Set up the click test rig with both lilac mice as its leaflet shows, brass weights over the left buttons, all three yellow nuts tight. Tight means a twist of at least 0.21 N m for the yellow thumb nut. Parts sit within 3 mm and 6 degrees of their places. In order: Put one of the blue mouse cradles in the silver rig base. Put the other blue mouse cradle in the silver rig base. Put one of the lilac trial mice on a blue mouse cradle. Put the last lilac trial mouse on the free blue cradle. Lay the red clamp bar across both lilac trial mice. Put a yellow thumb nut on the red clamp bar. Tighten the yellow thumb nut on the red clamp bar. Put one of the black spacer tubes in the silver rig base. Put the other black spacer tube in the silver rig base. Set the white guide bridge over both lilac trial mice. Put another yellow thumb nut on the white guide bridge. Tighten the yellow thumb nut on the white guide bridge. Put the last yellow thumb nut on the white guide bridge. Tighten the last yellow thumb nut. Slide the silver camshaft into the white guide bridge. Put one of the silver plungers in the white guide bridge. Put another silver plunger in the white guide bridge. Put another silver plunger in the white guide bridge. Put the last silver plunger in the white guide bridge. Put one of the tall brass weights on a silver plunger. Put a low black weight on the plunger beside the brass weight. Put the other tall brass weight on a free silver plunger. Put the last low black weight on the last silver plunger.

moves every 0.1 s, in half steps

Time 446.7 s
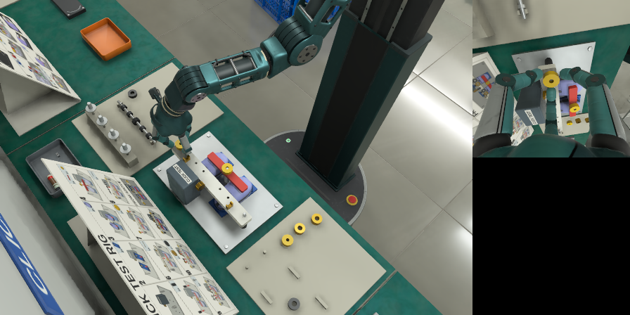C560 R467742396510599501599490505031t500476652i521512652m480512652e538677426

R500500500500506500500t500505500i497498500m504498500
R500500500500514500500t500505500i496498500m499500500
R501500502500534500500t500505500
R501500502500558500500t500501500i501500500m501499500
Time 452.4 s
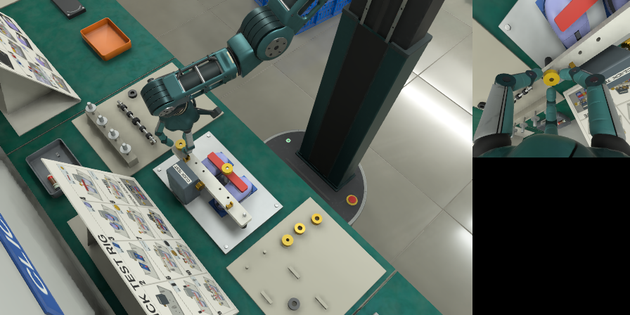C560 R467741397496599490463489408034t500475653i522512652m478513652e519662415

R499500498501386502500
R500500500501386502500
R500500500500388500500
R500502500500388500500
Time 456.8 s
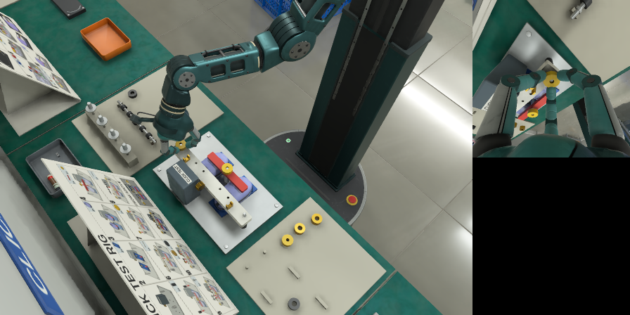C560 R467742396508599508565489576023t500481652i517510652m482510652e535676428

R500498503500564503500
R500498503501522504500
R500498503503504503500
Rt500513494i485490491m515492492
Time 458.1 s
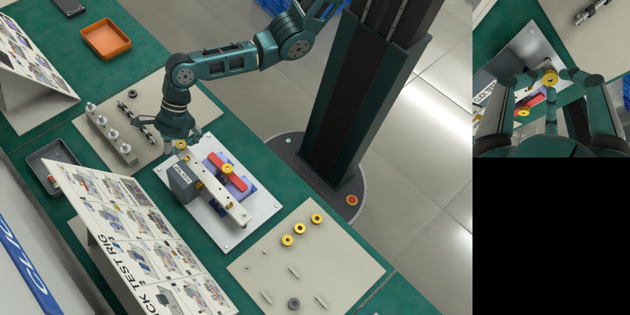C560 R468742397503599511533489594033t500476653i521512652m478513652e534676429

R502500499500388500500
R500500500499386498500
R500498500499386498500t500499500i501500500
R500498500500386500500
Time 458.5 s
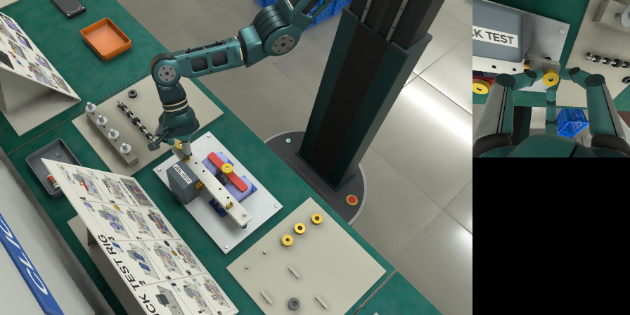C560 R468741396494599509451489586033t500475652i521512652m478513652e525670427

R500500500500388500500
R500500500499388498500
R500500500502386499500m499500500
R500498500502386499500
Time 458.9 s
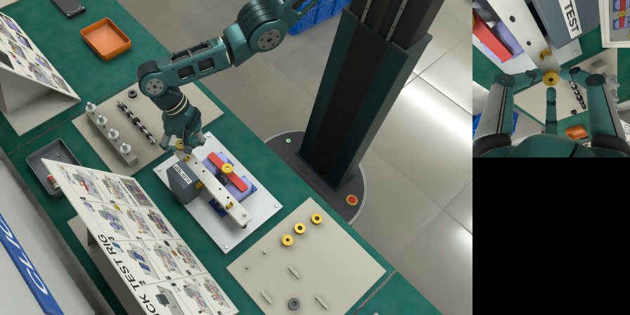C560 R467742397489599502403489519034t500475652i522513652m478513652e516662422

R500498500500388500500
R500498500500388500500
R500500500502386499500
R500500500500388500500
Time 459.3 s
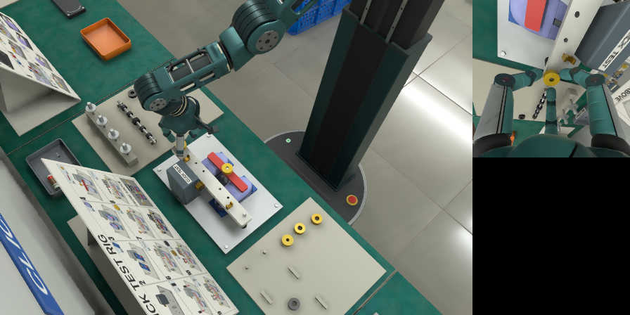C560 R467741397492599493421490439034t500475652i522513652m478513652e514658416

R497500500500388500500
R498500501501388502500
R499500498501386502500
R502500499501386502500
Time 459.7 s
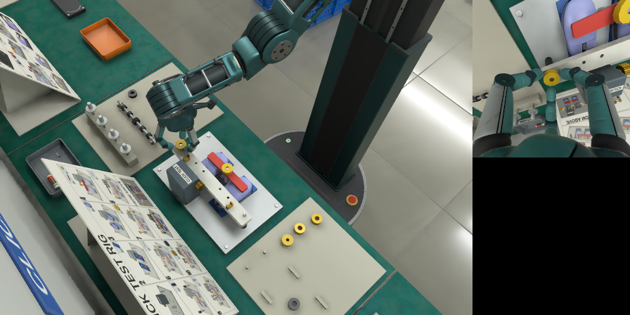C560 R467741397500599489494489401034t500475652i522513652m478513652e521664415

R500500500498388501500
R500500500498388501500
R500500500501386502500
R500502500501386502500
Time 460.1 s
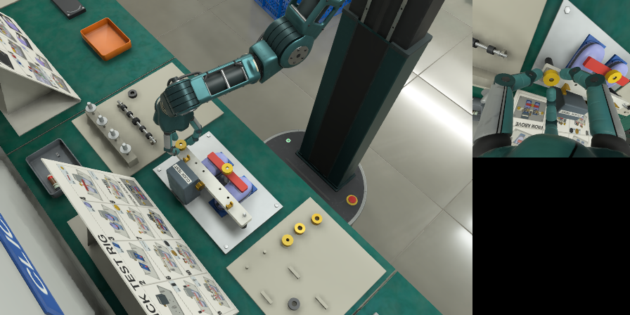C560 R467741397508599493571489431034t500475652i522513652m478513652e531672420

R502504499498386501500
R502504499498388501500
R500504500498396501500
R497502500498436501500
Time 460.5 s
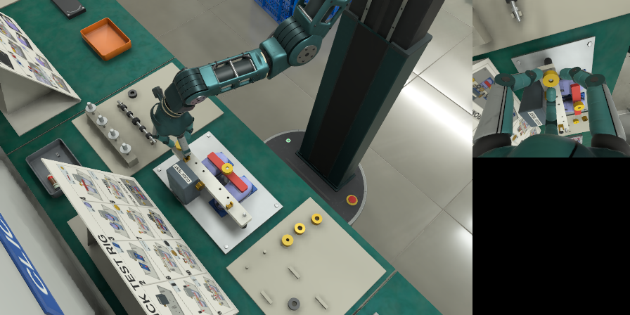C560 R467742396511599500599489502034t500475652i522513652m478513652e537676425

R498500501498478501500
R500500500500496500500
hold
Rt500502500i498499500m502499500
Rt500504500i496498500m504498500
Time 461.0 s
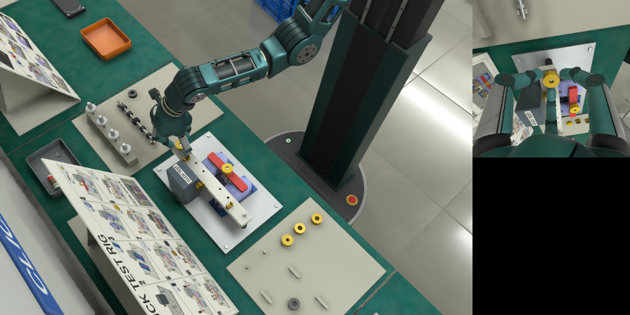C560 R467742396510599501599490506034t500475652i522512652m478513652e538677426

R500500500500502500500t500504500m504498500
R500500500500506500500t500504500i496498500m504498500
R500500500500514500500t500504500i496498500m501500500
R500500500500534500500t500501500i499499499m502499499
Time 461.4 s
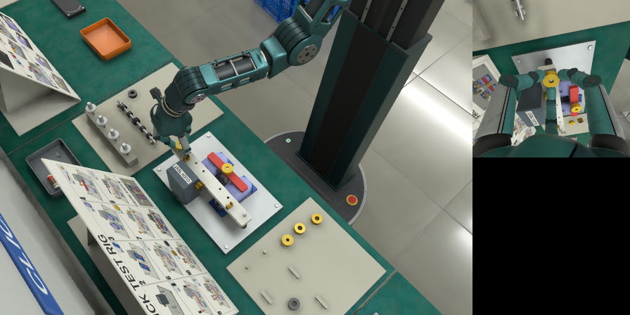C560 R467742397510599500599490500026t500479653i518511653m480511653e538677426

R501502502500558500500t500510495i486492492m515491492
R501502502500584500500t500520489i474485483m527484483
R501500502502602499500t500527483i467481475m534480474
R500498500502610499500t500526484i468482476m533481475
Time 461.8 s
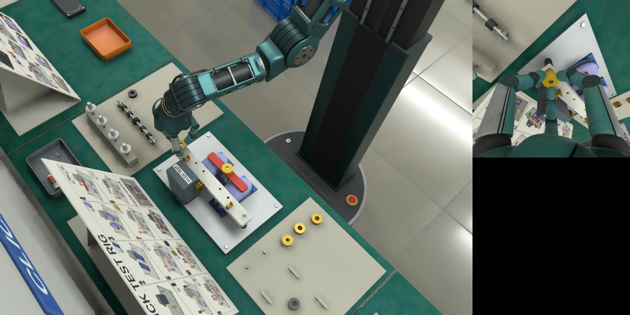C560 R468742397509599494583489445022t500481651i516509651m482510652e534674422

R500498500500612500500i469482477m533481476
R500498500500612500500t500526485m532481476
R500498500500612500500
R500498500500612500500
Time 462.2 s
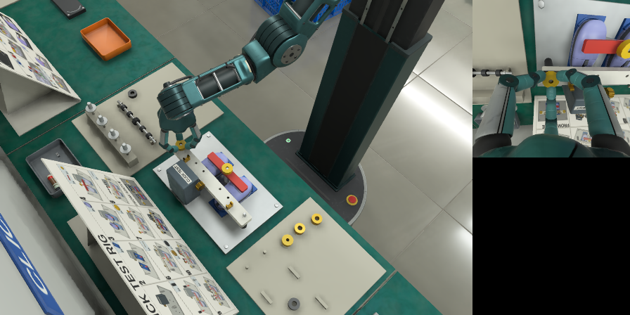C560 R468743396501599489514489402022t500481651i516509651m483510651e525668416

R500498500499612498500
R498498501499612498500
R498498501499612498500
R500498500499612498500
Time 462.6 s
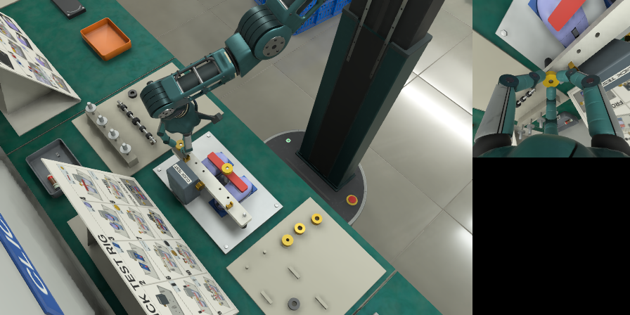C560 R468743396493599492436490424022t500481651i516509651m483510651e516659415

R500498500499612498500
R498498501497612500500
R498498501498614501500
R500498500498614501500
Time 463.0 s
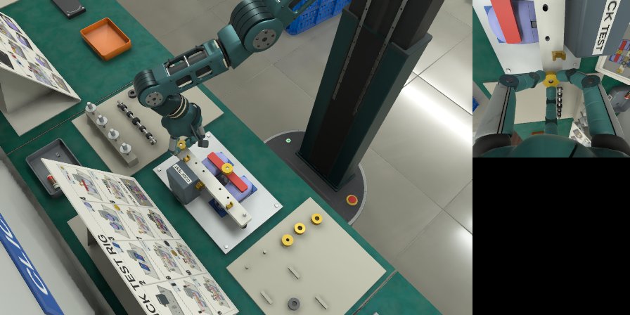C560 R467743396490599501401490497022t500481651i516509651m483510651e513659418

R498498501498614501500
R498498501496612501500
R498498501497614503500
R498498501498614501500
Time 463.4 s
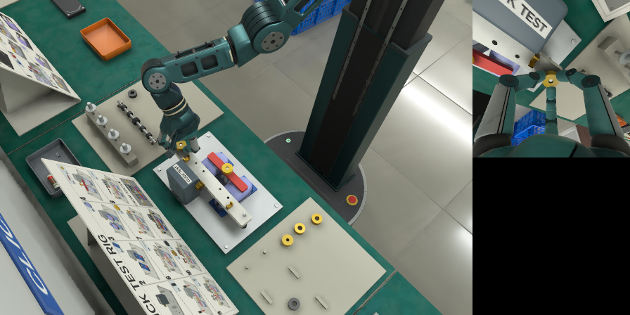C560 R467743396493599509432489572022t500481651i516509651m483510651e520666425

R498498501498614501500
R498498501498614504500
R498498501498614504500
R497498503500614503500i469481477m531481477
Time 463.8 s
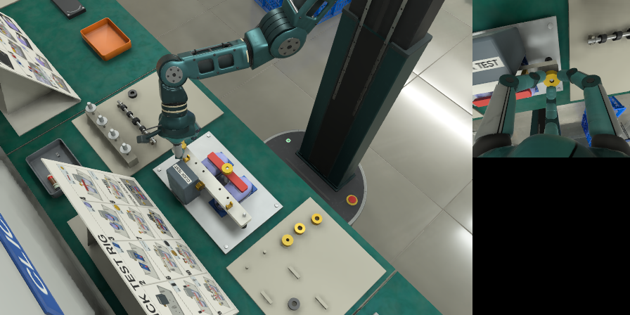C560 R468743396502599511508489599021t500481651i517510652m484509651e530673428

R495498504500612503500i468480476m529482478
R495498504498594504500i467480475m528483479
R495498504500572506500
R497498505501550504500i466479474m528483479
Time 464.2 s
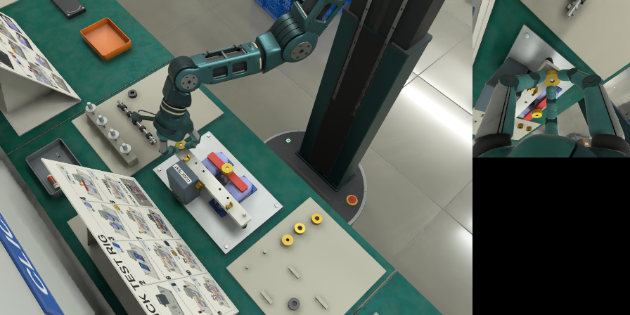C560 R467742396508599508568489573022t500482651i517510652m483510652e536676428

R503500503500532503500i468480475m532481477
R503500500498518501500t500524486i470481477m533480476
hold
hold
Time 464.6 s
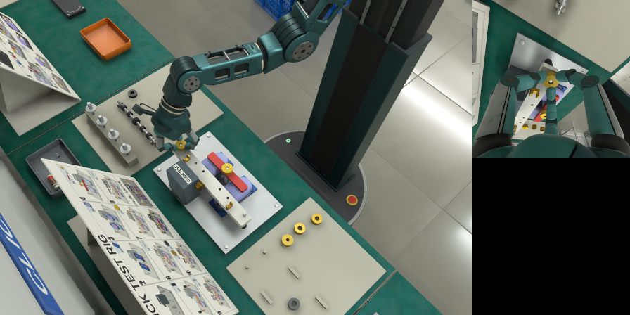C560 R467742397508599506577490563021t500482651i515509651m481511652e537677428

R504500499501504502500t500519490i477486484m527484483
Rt500507497i491495496m510494496
Rt500499500i501500500m500500501
Rt500499500m499501500
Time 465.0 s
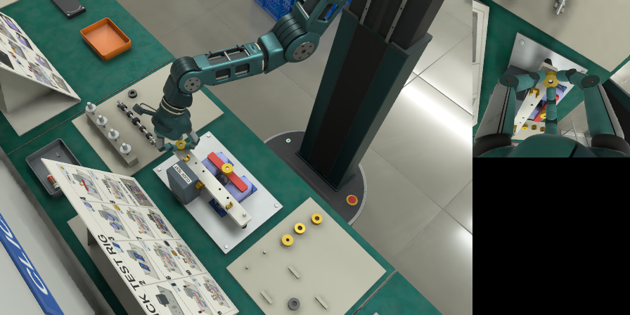C560 R467742397508599507577489563024t500480651i517510652m481511653e537677428

Rt500500499i501501500m498501500
Rt500499499i501500499m498501499
Rt500496500i505503500m495503500
Rt500493501i506504500
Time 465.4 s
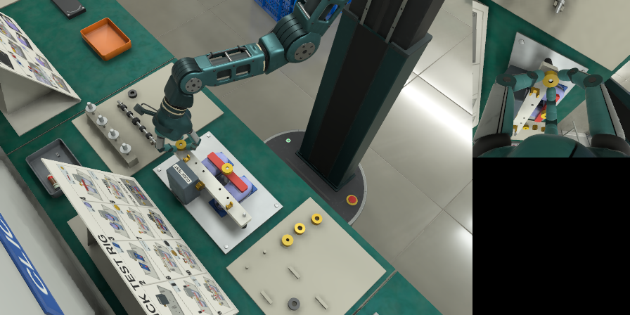C560 R467742396508599507578489562030t500477651i519511652m478512652e537677428

Rt500494501
Rt500497501
hold
hold
R500496500
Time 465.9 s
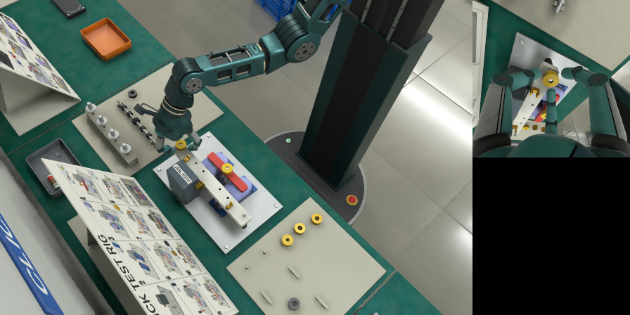C560 R467742396508599507578490562040t500472652i525514652m475514653e538677428

R500480500
R505464496500498500500
R523456481500488500500
R544458463500474500500
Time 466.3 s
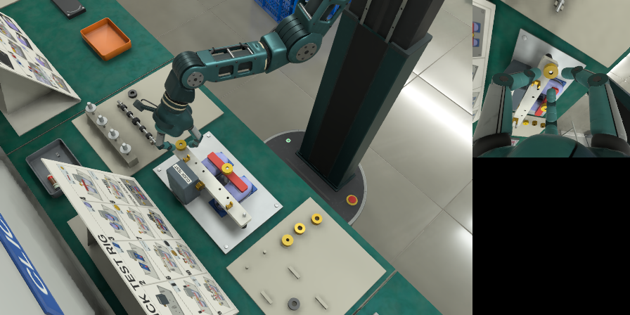C560 R469736395507600507575490565040t500472652i525514652m475514653e539678428

R564472449502458499500
R576490438502446499500
R578502434499440498500
R573508438499438498500
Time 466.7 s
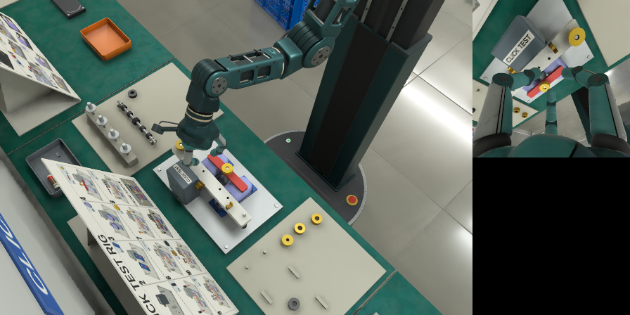C560 R485732382504599510546490588040t500472652i525514652m475514653e546680427

R569510442499438498500
R567512446500438497500
R566512447500438497500
R564512446499438498500
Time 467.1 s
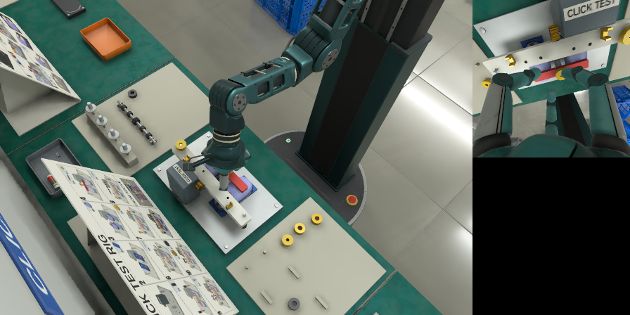C560 R499735370500599511500489599040t500472652i525514652m475514653e550680424

R566512447499440498500
R566512447499440498500
R564512446499438498500
R567512443499438498500
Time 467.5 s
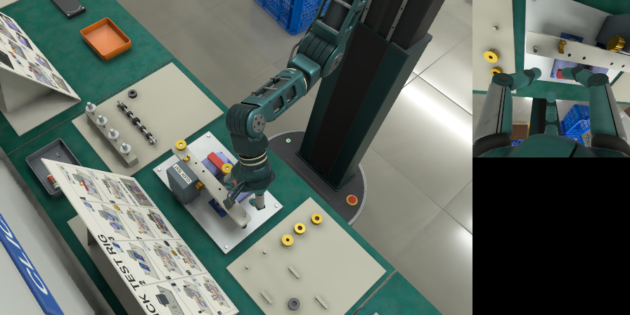C560 R514737358495599509455489589040t500472652i525514652m475514653e551679419

R573512441499438498500
R575514440500440500500
R578518437500444500500
R575522440499450498500
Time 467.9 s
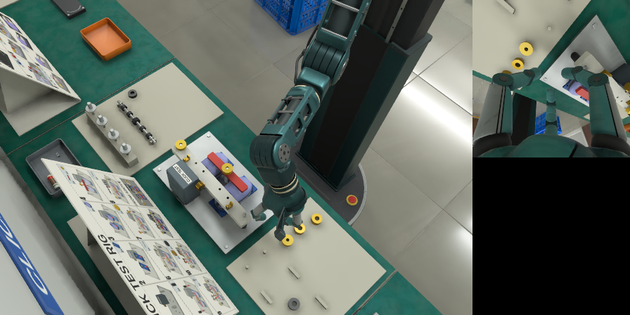C560 R530741345491599507421489560040t500472652i525514652m475514653e553676409

R554530455499466498500
R529538476499482498500
R511534491
R502522499499498498500
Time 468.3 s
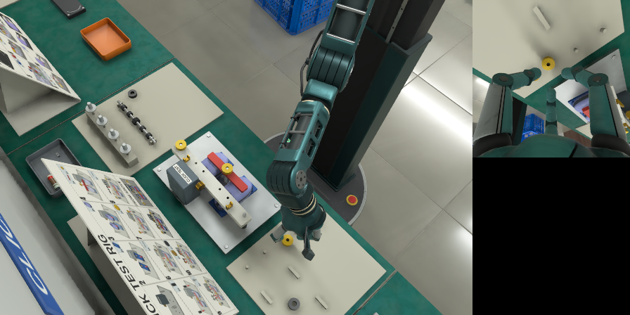C560 R538748338490599505411489545040t500472652i525514652m475514653e553673402

R500508500
hold
R500500500
hold
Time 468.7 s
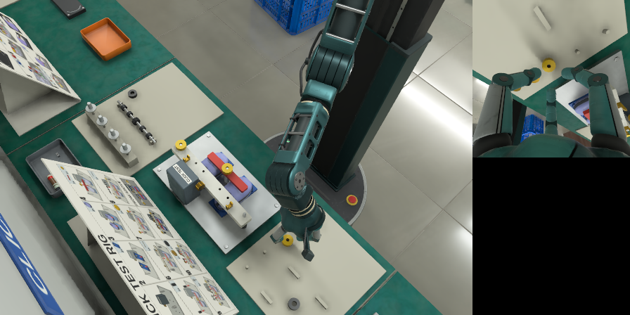C560 R538749338491599504411490545040t500472652i525514652m475514653e553673402

hold
hold
hold
R500514494
R504530489
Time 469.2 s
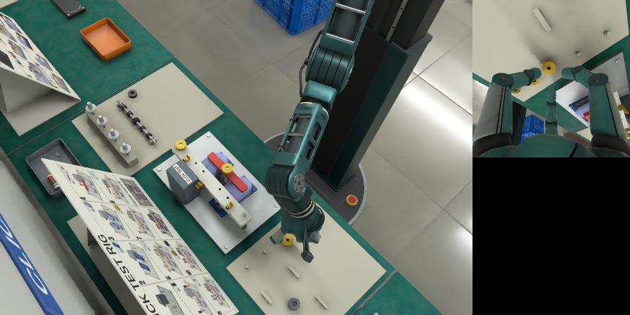C560 R538752337491599504411490545040t500472652i525514652m475514653e553672401

R504538492
R502540496
R500534500
R500522500500500500500
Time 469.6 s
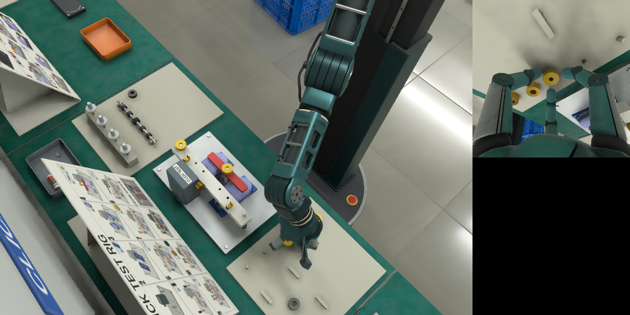C560 R538759336491599505411490545040t500472652i525514652m475514653e551668395

R500512500
R500506500
R500504500
hold
